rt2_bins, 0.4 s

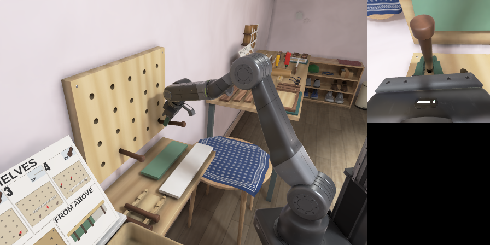R 482 -550 159, 30 -33 -89, 54 83 -13, 19. Base. Camera 544 546 743, -12 -87 -47, -99 12 2

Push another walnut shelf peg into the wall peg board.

0 127 129 129 118 115 130 255 128 128 128
